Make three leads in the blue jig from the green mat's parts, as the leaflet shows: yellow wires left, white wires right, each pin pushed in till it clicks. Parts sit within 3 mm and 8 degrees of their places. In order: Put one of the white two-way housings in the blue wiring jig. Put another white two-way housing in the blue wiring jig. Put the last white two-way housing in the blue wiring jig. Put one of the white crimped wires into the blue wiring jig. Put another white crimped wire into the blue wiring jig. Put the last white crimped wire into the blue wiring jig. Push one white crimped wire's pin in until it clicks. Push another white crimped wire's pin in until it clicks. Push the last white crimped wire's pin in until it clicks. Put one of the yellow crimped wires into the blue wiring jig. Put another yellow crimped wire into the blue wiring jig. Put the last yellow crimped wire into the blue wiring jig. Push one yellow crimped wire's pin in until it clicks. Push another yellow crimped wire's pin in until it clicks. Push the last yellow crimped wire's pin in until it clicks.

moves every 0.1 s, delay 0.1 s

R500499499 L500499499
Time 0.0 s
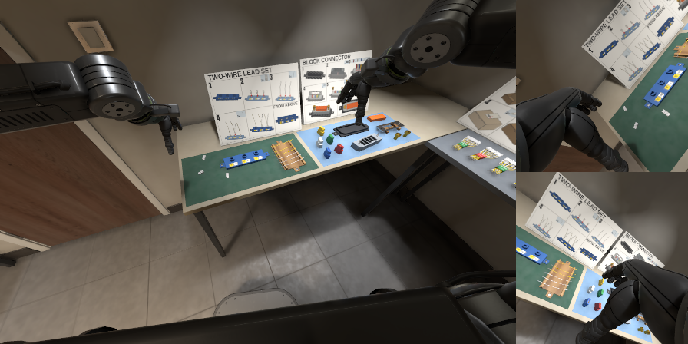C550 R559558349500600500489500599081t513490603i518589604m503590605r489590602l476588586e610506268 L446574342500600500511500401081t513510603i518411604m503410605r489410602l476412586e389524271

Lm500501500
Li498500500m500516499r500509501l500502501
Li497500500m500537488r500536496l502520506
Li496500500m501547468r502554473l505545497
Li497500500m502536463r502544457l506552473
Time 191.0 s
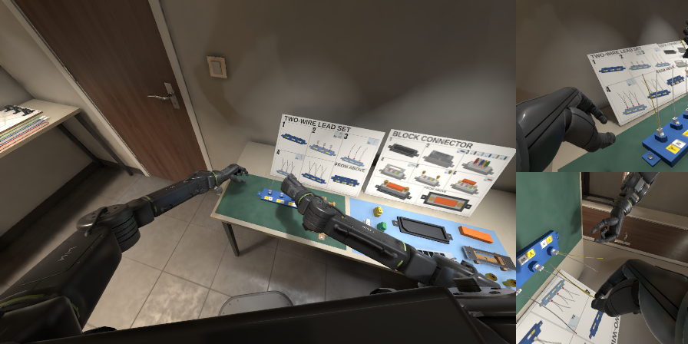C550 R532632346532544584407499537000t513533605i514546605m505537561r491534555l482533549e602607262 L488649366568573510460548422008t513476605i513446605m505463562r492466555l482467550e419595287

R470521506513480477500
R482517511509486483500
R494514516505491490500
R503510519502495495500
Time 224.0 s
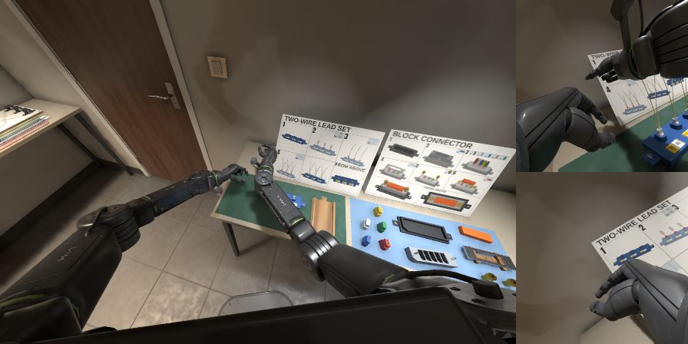C550 R507629393455521587585482549001t513529605i513549606m505537562r491534555l482533550e542617279 L488649367568573510460548422008t513476605i513446605m505463562r492466555l482467550e420595287

R504494498t500496500i499505500e510499504 L497496495
R504484497t500490500i499511500e514500503 L493492490
R505470492t500485500i499515500e517504497 L489489485
R508461485i500512500e517507490 L488488482
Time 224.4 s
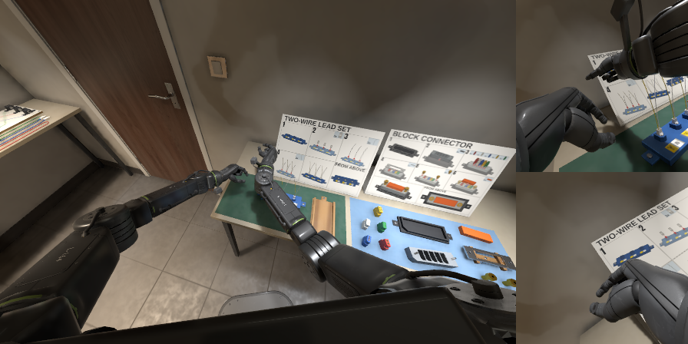C550 R507627393455520587585480549011t513523605i513556606m505537562r491534555l482533550e545618279 L487648365568573510460548422008t513476605i513446605m505463562r492466555l482467550e415594285

R521464476 L487487481
R536473469 L487487480
R549482466 L487487481
R555487466 L488488482
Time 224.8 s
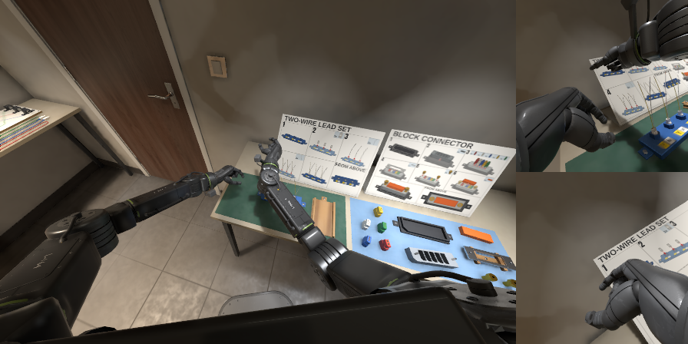C550 R514617386455517587585479548025t512514605i513565606m505537562r491534555l482533550e553622271 L483644359568573511460548422008t513476605i513446605m505463562r492466555l482467550e407591281

R557489466 L489489484
R558489465 L490490485
R558489465 L493493489
R557489465
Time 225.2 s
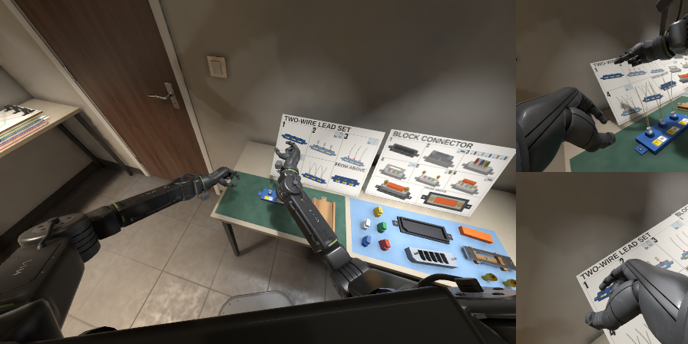C550 R531614375454517587585479548025t512513605i513565606m505537562r491534555l482533550e567625259 L479641355568573510460548422008t513476605i513446605m505463562r492466555l482467550e401589277

R553490468
R548492471
R538493477
R529495482e525493482
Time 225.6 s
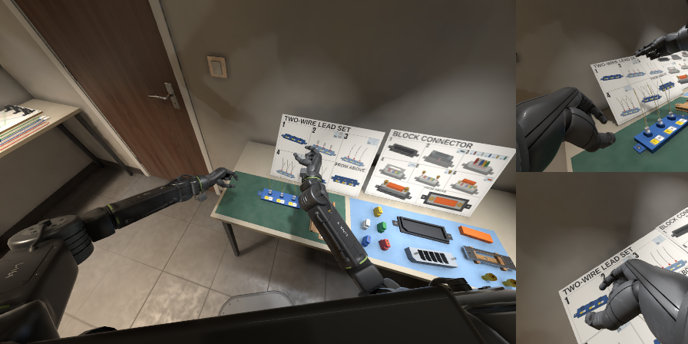C550 R546612366454517587585479549025t512513605i513565606m505537562r491534555l482533550e579623249 L478641354568573510460548422008t513476605i513446605m505463562r492466555l482467550e401589277

R517496489 L500499499
hold
hold
hold
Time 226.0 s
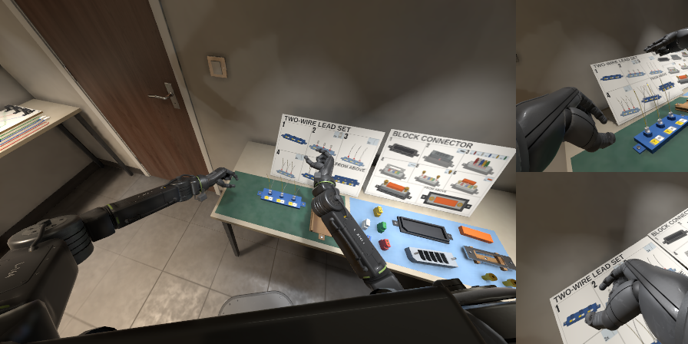C550 R552610363454517587585478548025t512513605i513565606m505537562r491534555l482533550e583622246 L478640354568573510460548422008t513476605i513446605m505463562r492466555l482467550e401589277

hold
R498497497501499495500t500504500i500496500
R495494496502498488500t500510500i500491500
R490489494504496478500t500513500i500486500
R485486493506494470500i500492500e518490506
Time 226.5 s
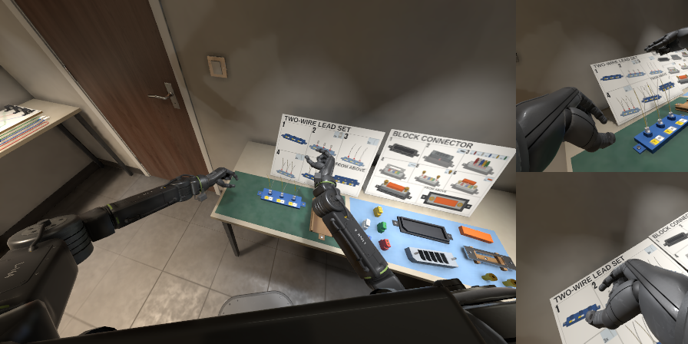C550 R551610362455519587583472549016t512519605i513560606m505537562r491534555l482533550e585621246 L478640354568573510460548422008t513476605i513446605m505463562r492466555l482467550e401589277

R483483492507493464500t501508498i501490497m500500499e523487509
R481483491507492462500t500501500i500497500m499500500e526484511
R481482491507492461500t500503499i500495499m499500500e527483513
R481483491507492461500t501512496i502487496m500500499r500500498l501500499e527481515
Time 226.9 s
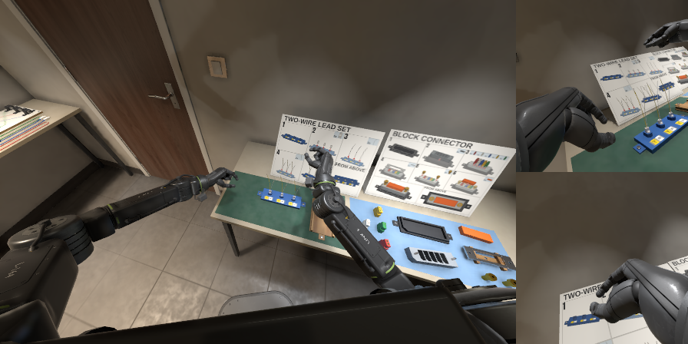C550 R546605360458529586563442551003t513527604i513550605m505537562r491534555l482533550e592617249 L478641354568573510460548422008t513476605i513446605m505463562r492466555l482467550e401589277

R480484491507493461500t500500501i500501500m501500500r500501500l501500500e527480516
R480486490507493461500t500502499i500498499e526479518
R480491490507492462500t499496502i499507502m500500501r500500501e524478517
R481495490507492462500e522478517
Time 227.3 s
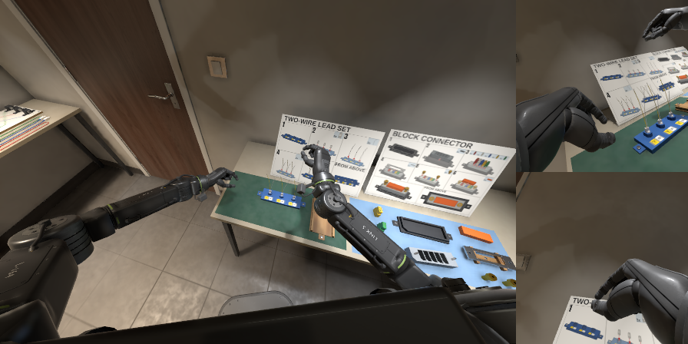C550 R540601357466540585529418550000t513531603i514546604m506537562r491534555l482533550e600611254 L478641354568573510460548422008t513476605i513446605m505463562r492466555l482467550e401589277

R481500490507492461500e519479517
R480504490507492461500t500499500e517480517
R480507491507492461500e514481518
R480509491507492461500e512481519
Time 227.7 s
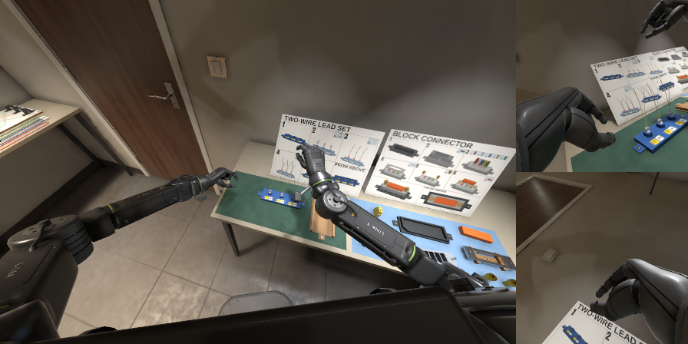C550 R534601355477546586489411544002t512529604i513550605m505537563r492534555l482533550e606604259 L478640354568573510460548422008t513476605i513446605m505463562r492466555l482467550e400589277

R480510491507492461500
R480511490506492461500
R480514490506492461500
R480517490506493461500
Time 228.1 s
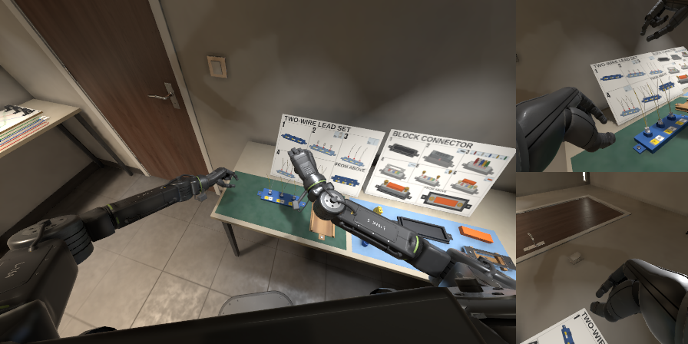C550 R528604352489546588450421536002t512529604i513550605m505537563r492534555l482533550e608599265 L478641354568573510460548422008t513476605i513446605m505463562r492466555l482467550e401589277

R481522490507493461500
R481526490507492461500
R481531490507492461500
R480534490506492461500e491496522
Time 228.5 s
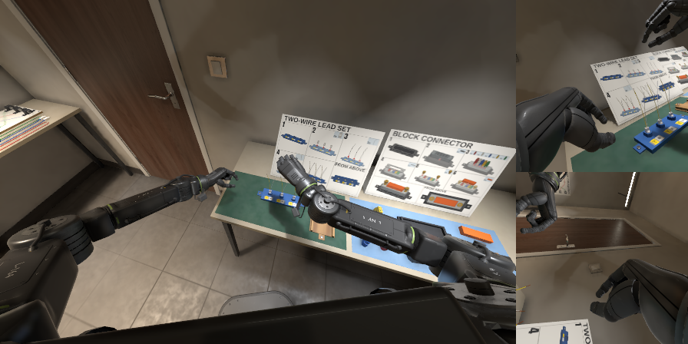C550 R523611350502542591420446526002t512529604i513550605m505537563r492534555l482533550e608597270 L478641354568573510460548422008t513476605i513446605m505463562r492466555l482467550e401589277

R480537490506492461500e488498523
R480538490506492461500e485500523
R481539490506492461500e482502522
R481538491506493462500e480504522
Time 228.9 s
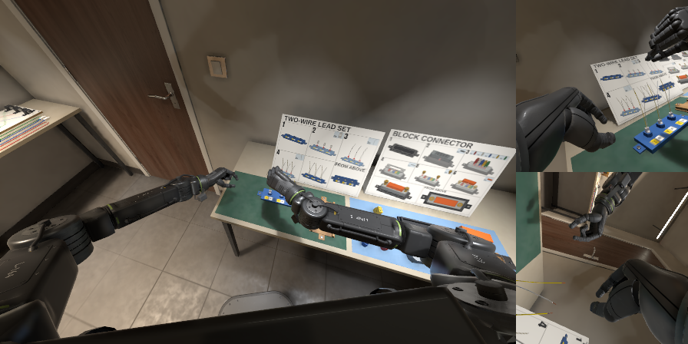C550 R518621347509534594404478517002t512529604i513550605m505537563r492534555l482533550e605597275 L478641354568573510460548422008t513476605i513446605m505463562r492466555l482467550e401589277

R484536493506493465500
R486532498505494469500
R492528507503496478500
R496524515
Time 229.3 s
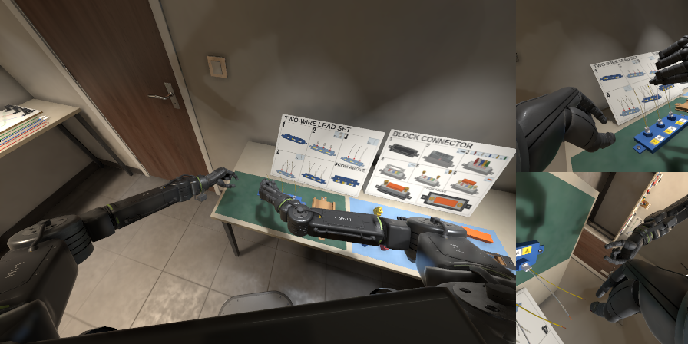C550 R512633346513522597402518509002t512529604i513550605m505537563r492534555l482533550e597599282 L478641354568573510460548422008t513476605i513446605m505463562r492466555l482467550e401589277

R500518519
R501514517500499499500
R502508512
hold
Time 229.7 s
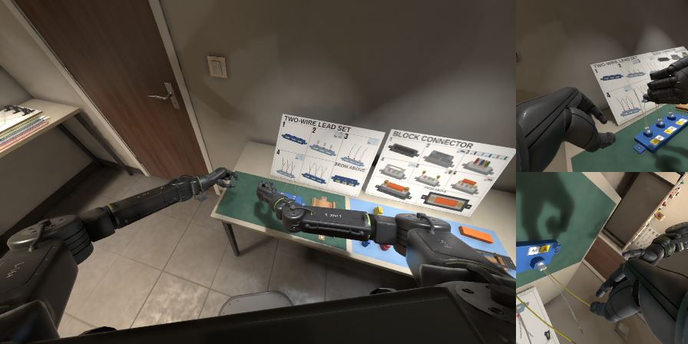C550 R512639351514520597404525509002t512529604i513550605m505537563r492534555l482533550e595600284 L478641354568573510460548422008t513476605i513446605m505463562r492466555l482467550e401589277

hold
hold
hold
R501500502
R501500505
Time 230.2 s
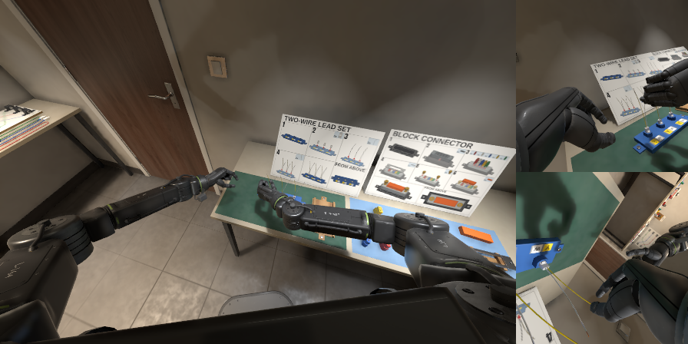C550 R512640352513520597404525508002t512529604i513550605m505537563r492534555l482533550e594600284 L478641354568573510460548422008t513476605i513446605m505463562r492466555l482467550e401589277

R501501508500501500500
R501501509
R501501509
R501501509
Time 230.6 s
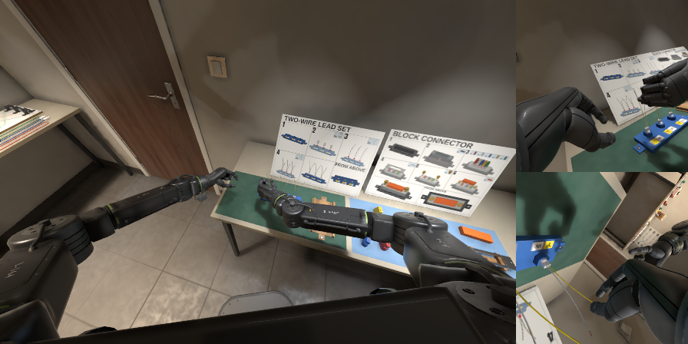C550 R512640355514520597404525509002t512529604i513550605m505537563r492534555l482533550e594600285 L478641354568573510460548422008t513476605i513446605m505463562r492466555l482467550e401589277

R501500507500501500500
R501500505
R501500503
hold
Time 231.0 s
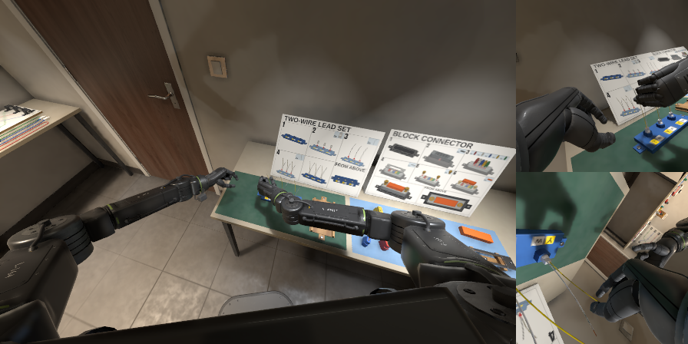C550 R512641357515520597404525509002t512529604i513550605m505537563r492534555l482533550e593600286 L478641354568573510460548422008t513476605i513446605m505463562r492466555l482467550e401589277

hold
hold
Rt500502500i500498500
Rt500505500i500495500
hold
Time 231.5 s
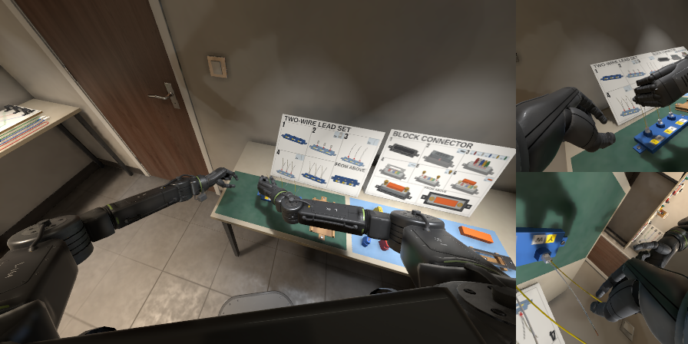C550 R512641358515520597404525510000t512530604i513548606m505537563r492534555l482533550e593600286 L478641354568573510460548422008t513476605i513446605m505463562r492466555l482467550e401589277

Rt500504500i501495500
Rt500504500i501495499
Rt500501499i500498499
Rm500500499r500500499
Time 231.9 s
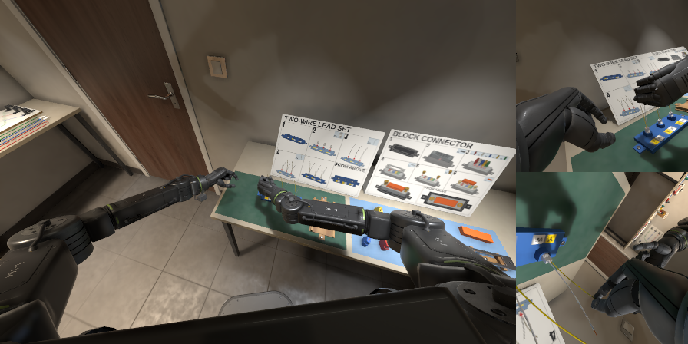C550 R512641358515520597404525510000t512533605i514545606m505537563r492534555l482533550e593600286 L478641354568573510460548422008t513476605i513446605m505463562r492466555l482467550e401589277

Rt500501499
Rl500500499
Rm500500499
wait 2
R500499499500502500500
R499499499500505500500
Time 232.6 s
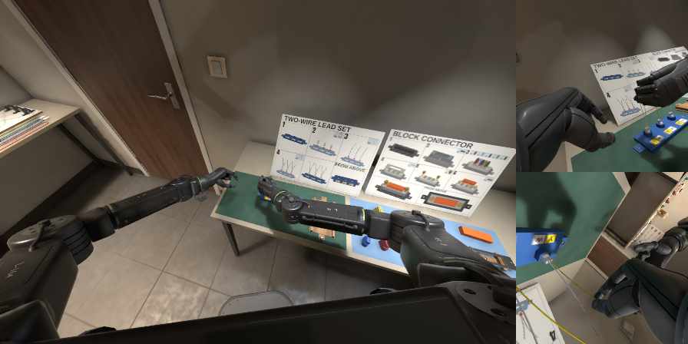C550 R513641358515520597404525510000t512533604i514545605m505537561r492534554l482533549e593600286 L478641354568573510460548422008t513476605i513446605m505463562r492466555l482467550e401589277

R499499500500508500500
R498500500500510500500t501501500
R498500501501511500500
R498499501501511500500
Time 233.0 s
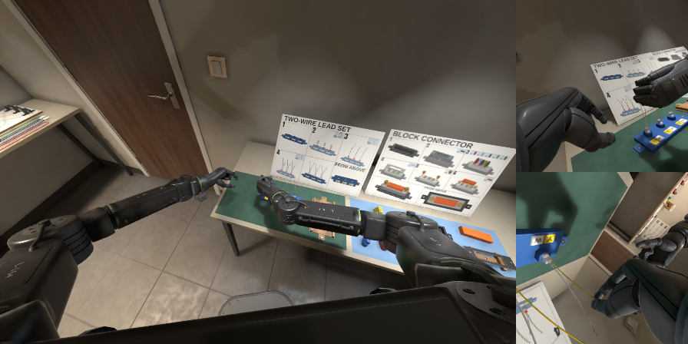C550 R512641358523521595405525517000t513533604i514545605m505537561r492534554l482533549e591601286 L478641354568573510460548422008t513476605i513446605m505463562r492466555l482467550e401589277

R499499500501510500500
R499499500500509500500e488504504
hold
Rt500501500
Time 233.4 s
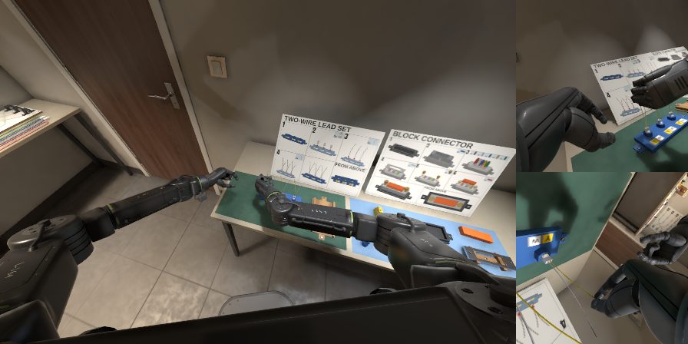C550 R512641358533520592407525527000t513533604i514545605m505537561r492534554l482533549e587604286 L478641354568573510460548422008t513476605i513446605m505463562r492466555l482467550e401589277

hold
R500499499500501500500
hold
hold
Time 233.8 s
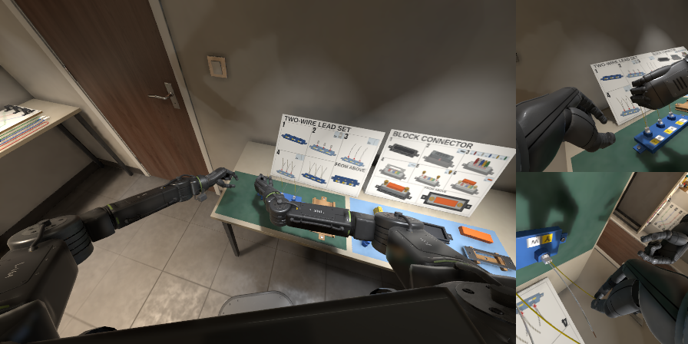C550 R512641358535520592408525529000t513533605i514545605m505537561r492534554l482533549e585604287 L478641354568573510460548422008t513476605i513446605m505463562r492466555l482467550e401589277

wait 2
Ri500499500
Rt500499500i500501500
Rt500498500i500502500
Rt500497500i500502500
Rt500497500i499503500
Ri499503500m500500501r500500501l500500501
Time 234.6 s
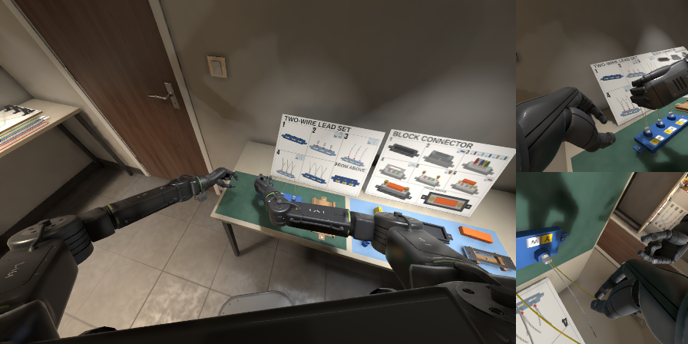C550 R512641358535520592408525529000t513531605i514546605m505537561r492534554l482533549e585604287 L478641354568573510460548422008t513476605i513446605m505463562r492466555l482467550e401589277

hold
Rt500499500i500502500
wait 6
R500499496
R498498493
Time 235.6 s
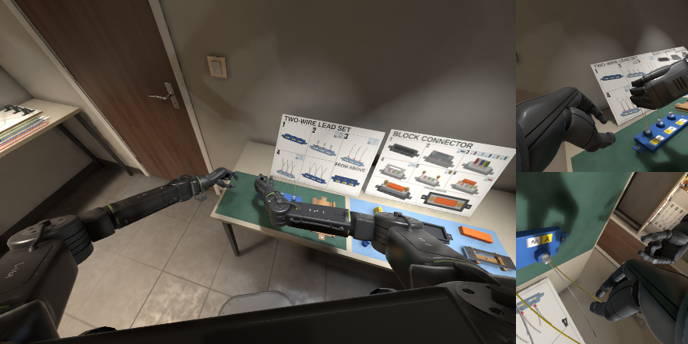C550 R512641358535520592408525529002t513528605i513550605m505537562r492534555l482533550e585604287 L478641354568573510460548422008t513476605i513446605m505463562r492466555l482467550e401589277

R497497489
R496497486
R496497486
R496497487
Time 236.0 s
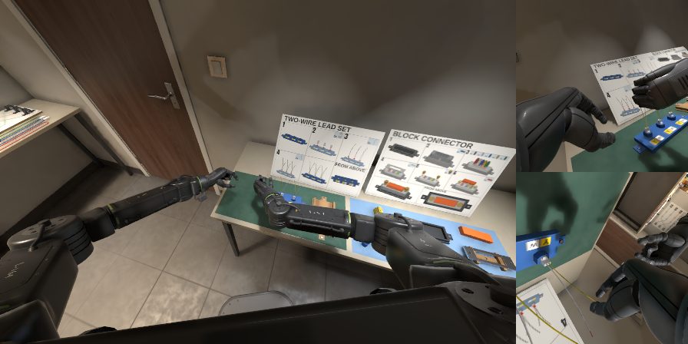C550 R511640356535520592408525529002t513528605i513550605m505537562r492534555l482533550e585605286 L478641354568573510460548422008t513476605i513446605m505463562r492466555l482467550e401589277

hold
hold
hold
hold
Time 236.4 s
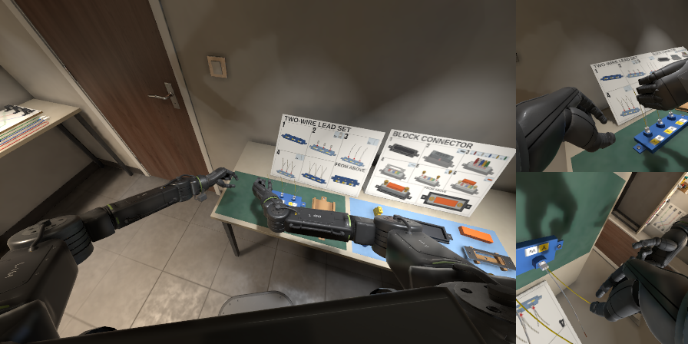C550 R510640353535520592408525529002t513528605i513550605m505537562r492534555l482533550e585605285 L478641354568573510460548422008t513476605i513446605m505463562r492466555l482467550e401589277

R497497490t500497500i499503500
R495495481t500492500i499509500
R500491472t500490500i499510500
R509489467i500508500
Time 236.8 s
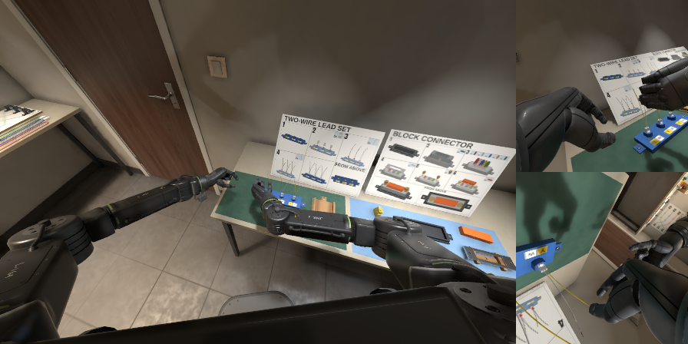C550 R509639349535521591408525529012t513522605i513557605m505537562r492534555l482533550e586606284 L478641354568573510460548422008t513476605i513446605m505463562r492466555l482467550e401589277

R522486467
R531485468
R537484469
R539483470e539480483
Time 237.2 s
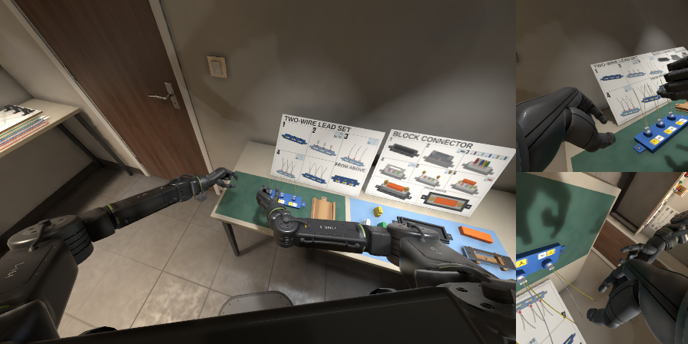C550 R517634339534521592408525529018t513518605i513560605m505537562r492534555l482533550e595604279 L478641354568573510460548422008t513476605i513446605m505463562r492466555l482467550e401589277

R538484471
R536485474
R530488478
R523490483
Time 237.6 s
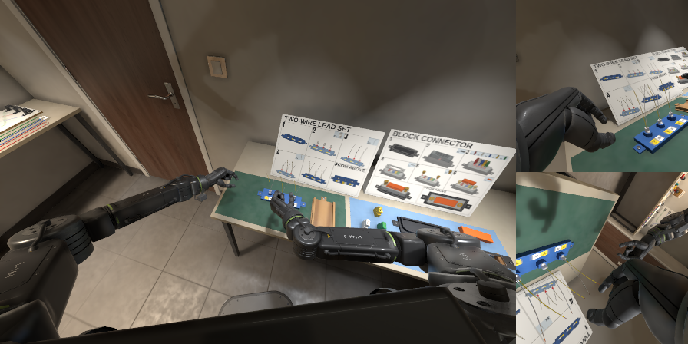C550 R527630332534521592408525529018t512518605i513561605m505537562r492534555l482533550e603599275 L478641354568573510460548422008t513476605i513446605m505463562r492466555l482467550e401589277

R514494489
hold
hold
hold
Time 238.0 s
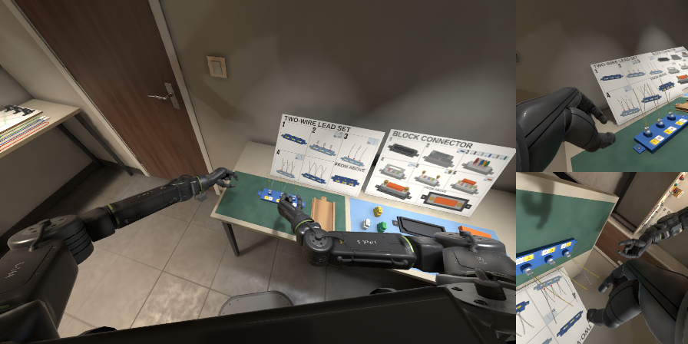C550 R531628329535520592408525529018t512518605i513561605m505537562r492534555l482533550e609595271 L478641354568573510460548422008t513476605i513446605m505463562r492466555l482467550e401589277

R500499499
hold
hold
hold
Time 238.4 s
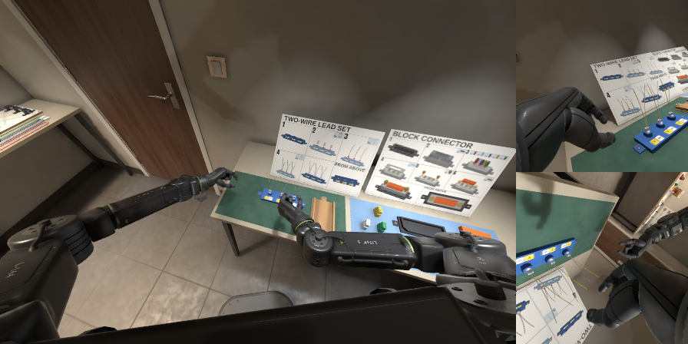C550 R531628328535520592408525529018t512518605i513561605m505537562r492534555l482533550e609595271 L478641354568573510460548422008t513476605i513446605m505463562r492466555l482467550e401589277

hold
hold
hold
hold
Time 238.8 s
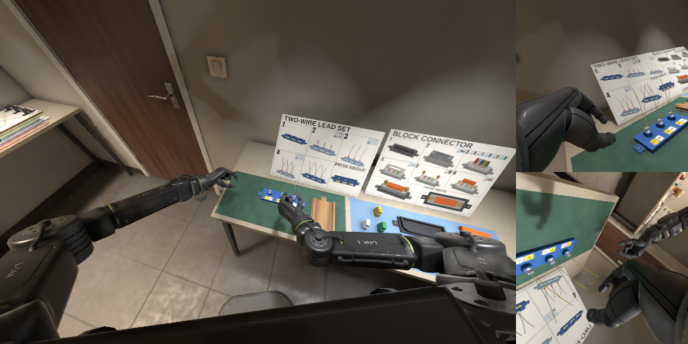C550 R531628329535520592408525529018t512518605i513561605m505537562r492534555l482533550e609595271 L478641354568573510460548422008t513476605i513446605m505463562r492466555l482467550e401589277

done
